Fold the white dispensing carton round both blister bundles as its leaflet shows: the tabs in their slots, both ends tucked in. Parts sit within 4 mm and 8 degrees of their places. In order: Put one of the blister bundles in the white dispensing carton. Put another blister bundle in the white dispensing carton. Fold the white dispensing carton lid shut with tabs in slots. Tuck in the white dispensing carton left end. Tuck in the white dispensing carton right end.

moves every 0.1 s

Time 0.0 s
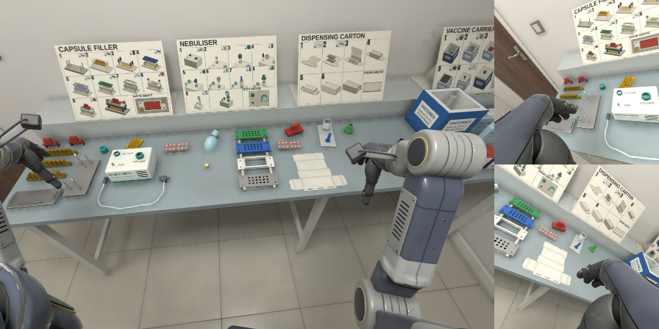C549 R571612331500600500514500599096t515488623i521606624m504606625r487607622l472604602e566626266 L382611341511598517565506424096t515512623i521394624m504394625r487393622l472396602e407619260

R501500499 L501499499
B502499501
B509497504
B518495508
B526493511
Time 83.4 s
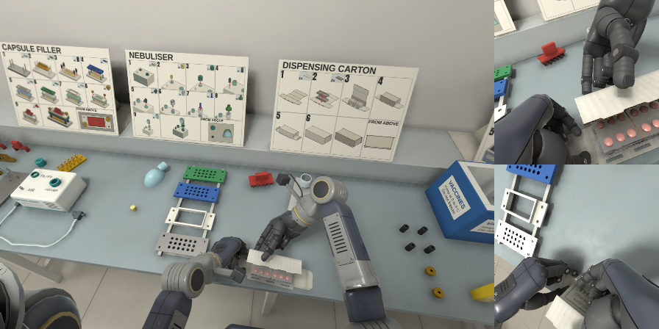C549 R512656305439535429484582555050t515503625i515592626m506543572r490540565l479538558e560632252 L500674304540591492480500402013t515473624i516435625m506456574r490460566l479461560e453624208

R499506498505500499500l500500501
R500509498508496500500m500500501l500501501
R501509498509491502500
R501508499507491502500i500503499
R501505499502495501500i499507499 Lt490505501
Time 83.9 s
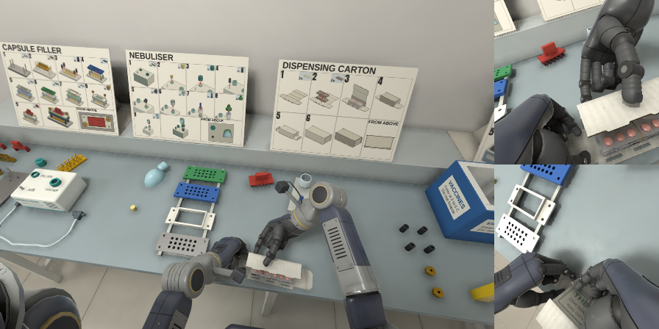C549 R513659305445543429477574563047t515502625i517584626m506543574r490540566l479539559e560633250 L500674304540591492480500402012t515472624i516435625m506456574r490460566l479461560e453624209

Ri498510499
Ri498512499 Lt491505501
R500502499500500499500i497513499
Ri497514498 Lt491505500
Ri497515498
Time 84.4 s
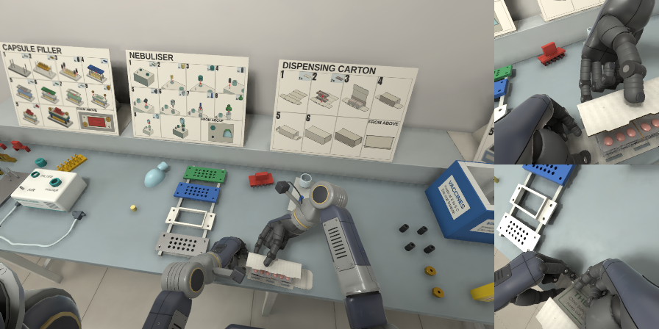C549 R513659305446544428475573563047t515502625i517585626m506543574r490540566l479539559e560633250 L500674305540591492480500402012t515472625i516435625m506456574r490460566l479461560e453624209

R500500500500500500500i496516497 L500500500500500500500
Ri496517497 Lt491506500
Ri496516497 Lt494505500
R499503499i497516497 Lt497503500
Lt498502500
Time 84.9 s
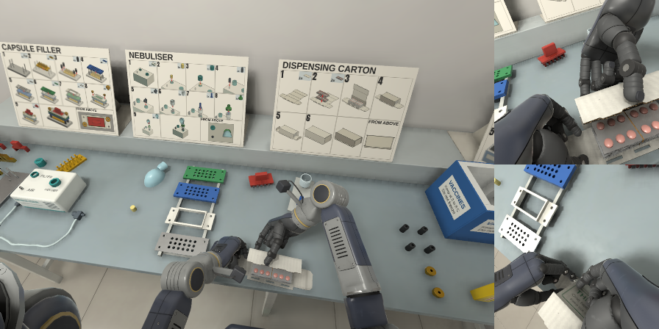C549 R513658305445544429475573564049t515502625i515589625m506543574r490540566l479539559e560633249 L500673304540591492480500402015t510475625i516435625m506456574r490460566l479461560e453624208

Ri497516497 Lt499501500
R499504498497500499500i497517497 L499504499t500501500
R499503498494501498500i497517496 L500510497t501500500
R498501499491502497500i497517496 L501513496500500501500t501500500
R498498499488506497500i497517496 L501514496t501499500
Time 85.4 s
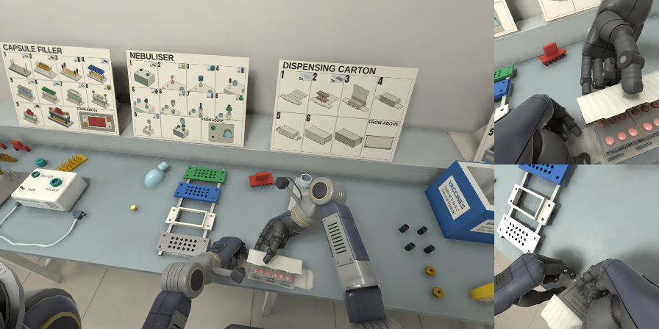C549 R513657306444539427478578558051t515502625i514592625m506543574r490540566l479539559e560632252 L500674305540591493480501402013t514473624i516435625m506456574r490460566l479461560e454624209

R498497500489508498500
R499499500494506498500 Lt499500500
R499503499499503498500i499511497
R499508498503500499500i500509498
R500512498506496500500i500508498 Lt498499501
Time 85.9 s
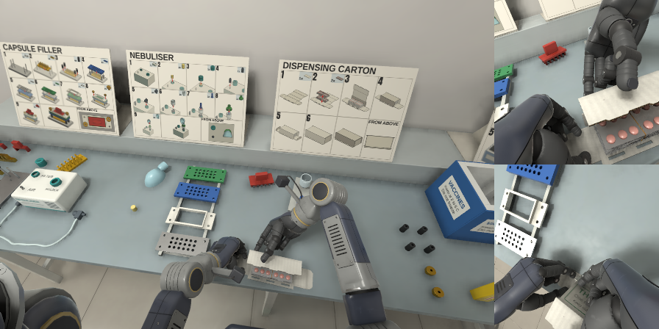C549 R512657305439537430484581557052t515502625i514593625m506543574r490540566l479539559e560633251 L500674305540591492480500402013t515473624i516435625m506456574r490460566l479461560e454624209

R501513498507492501500i500510498
R502512499506490502500
R501509500503494501500i498517497 Lt498499501
Ri497521496
Ri497523496
Ri497524495
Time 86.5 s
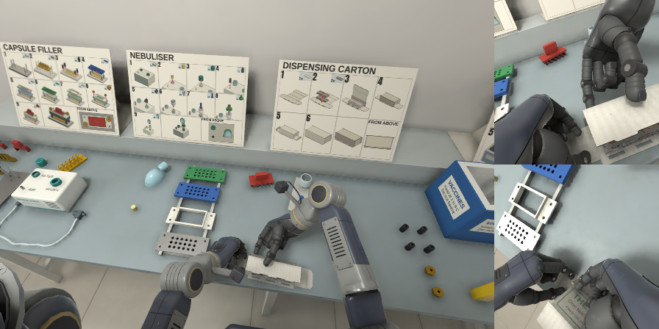C549 R513659305446543428476574563047t515502625i516584626m506543574r490540566l479539559e560633251 L500674305540591492480500402012t515472624i516435625m506456574r490460566l479461560e454624209

R501506501499499499500i496526495
R503507502499497500500i496527494
R503507502500495500500i496528494
R503508501502495500500i495530493
R502508500503496499500i494531492
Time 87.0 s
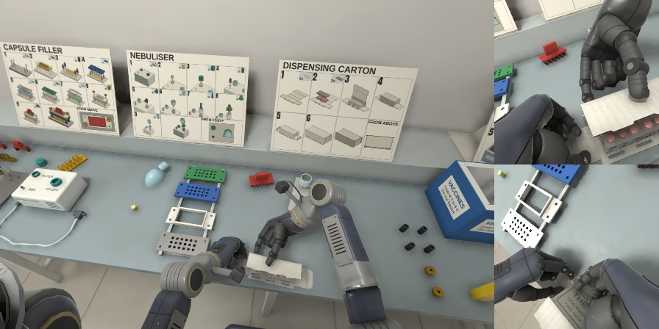C549 R514660306450544426470572563047t515502624i517584626m506543574r490540566l479539559e561632252 L500674305540591492480500402012t515472624i516435625m506456574r490460566l479461560e454624209

R502508500i494532492
Ri493533491
Ri493534490
R500503501499500500500i500493502 Lt497500500
Ri504478507
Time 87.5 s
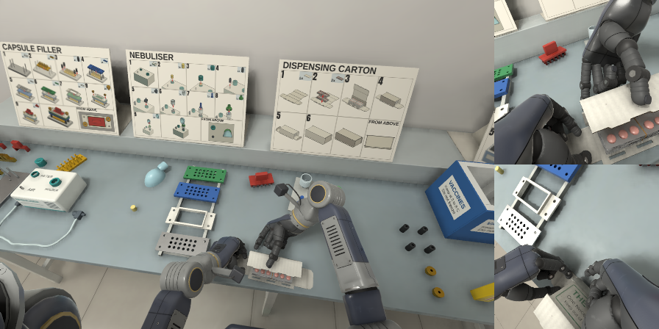C549 R514662305451546426470571563061t515501624i511610620m506543574r490540566l479539559e560633251 L500674305540591492480500402012t516472625i516435625m506456574r490460566l479461560e454624209

Rt499501500i504477507 L504512497500500500500t496499500
Ri503487503
hold
Ri501495501
Rt499502500 Lt496499500
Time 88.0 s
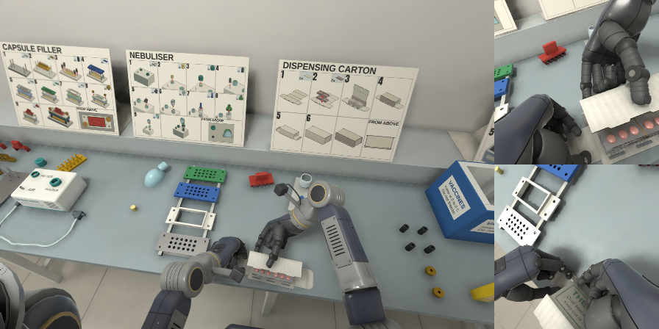C549 R514662305451546426470571563053t515501624i515594625m506543574r490540566l479539559e560632251 L500674305540591492480500402012t516472624i516435625m506456574r490460566l479461560e454624209

R501500501i500495501
Ri500495501
Ri500495501
Lt495499500
R501501500i501495500
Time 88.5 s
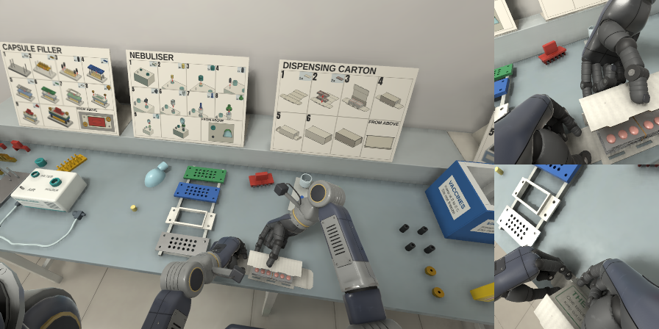C549 R514662305451546426470571564051t515502624i515592626m506543574r490540566l479539559e560632251 L500674305540591492480500402012t516472624i516435625m506456574r490460566l479461560e454624209

hold
Rt499503500
Lt495498500
R501500499502499500500
R501500497509496501500
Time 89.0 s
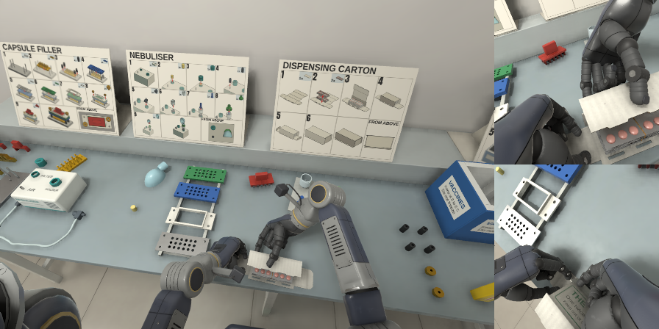C549 R514662305452548427469569565049t515503624i516591625m506543574r490540566l479539559e560633251 L500674305540591492480500402012t515472624i516435625m506456574r490460566l479461560e454624209

R502501495516494502500i499497500
R502501494520495502500t499501500
R501503493522498502500
R500505493523500502500
R501506493523502501500i500499501
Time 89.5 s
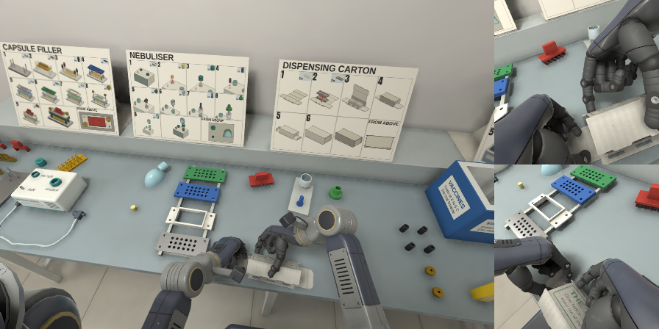C549 R515664302454573449464537586048t516503624i515589625m506543574r490540566l479539559e557635234 L500674305540591492480500402011t515471624i516435625m506456574r490460566l479461560e454624209

R501506494522502501500t498500500
R501506496519501501500i501501500 Lt495500500
R501504499510501501500i500502500
Rt497501500
R500501502500500500500i500502500
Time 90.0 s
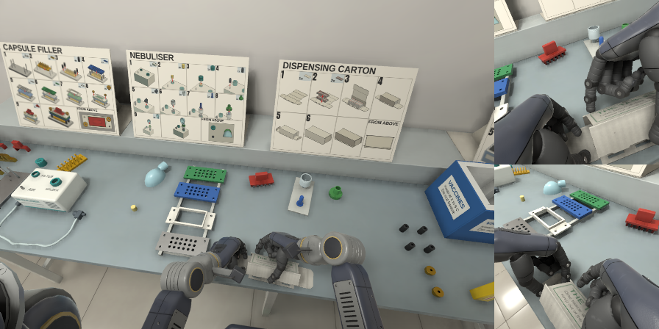C549 R515666301453582467466517592050t515502624i515591626m506543574r490540566l479539559e553633219 L500674305540591492480500402011t515471624i516435625m506456574r490460566l479461560e454624209

hold
Lt494501500
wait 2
R500501501t500501501i500499500 Lt494501501
Li499499500
R499501501
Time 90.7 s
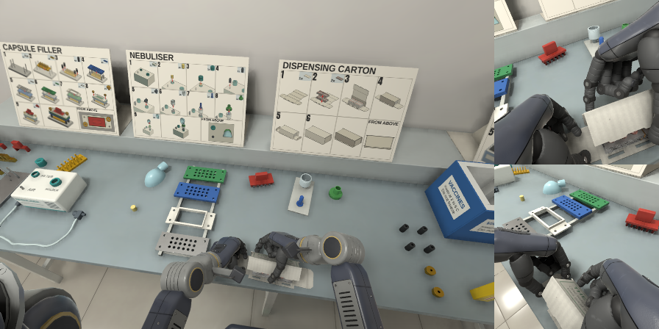C549 R515666301453582467466517592051t514502625i515592626m506543574r490540566l479539559e553634219 L500674305540591492480500402011t515471625i515434625m506456574r490460566l479461560e454624209

Rt500501500
R500501501m500500501
R500501501500500501500t501501500 Lt494502500
R498500501494509501500
R496498501486520502500t501502500
R496500501489517504500
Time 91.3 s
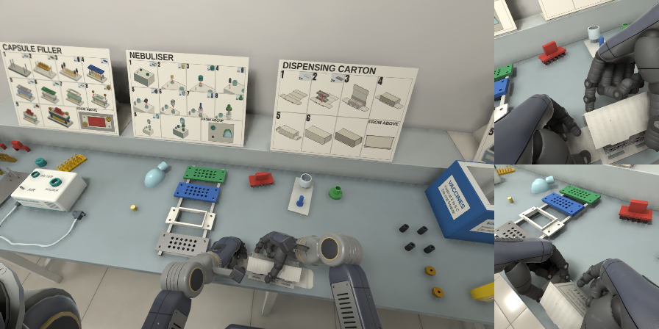C549 R514666301449579467475523594051t515502625i515591626m506544575r490540566l479539559e553633218 L500674305540591492480500402012t515472624i515434625m506456574r490460566l479461560e454624209

R499503500497508505500
R501504500
R501503500500500501500
Rt500502500 Lt494503500
hold
Rt500502499r499499501
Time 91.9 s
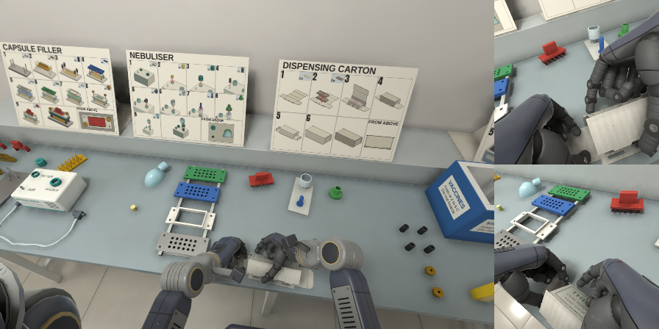C549 R513666301441574469485528595051t515502624i515591626m506543575r490541565l479539559e552633216 L500674305540591492480500402012t515472624i515434625m506456574r490460566l479461560e454624209

R499499500501502496500
R496496499501504490500
R495492501494502489500t500502500m500500499r500500501
R497490504486498491500
R501491508480494497500
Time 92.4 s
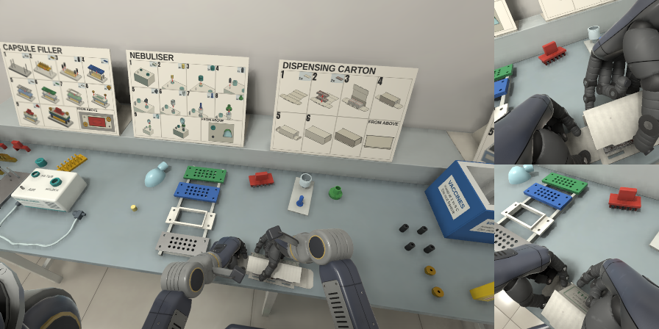C549 R512663302451579462491538592050t515503624i515591626m506544574r490540567l479539559e555634224 L500674305540591492480500402012t515472624i515434625m506456574r490460566l479461560e454624209

R504493511476491504500t500500501
R507496513473490510500 Li500500501
R508501513471490515500t499499501r500500499
R508504512475490517500 Lt494502501
R508505509481491518500
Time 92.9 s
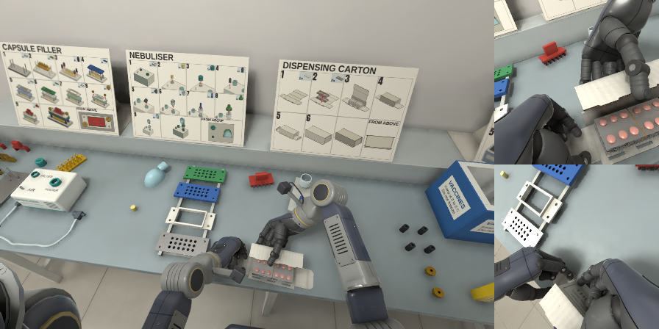C549 R515660306450540423464571560053t516501625i515593625m506543574r490540566l479539559e562632254 L500674305540591492480501402012t515473624i515436626m506456574r490460566l479461560e454624208

R505504505488494513500i501497500 Lt494501501i500498500
hold
Ri500497500 Lt495501501i500498500
R500501499500500500500t499501499
Ri500497500
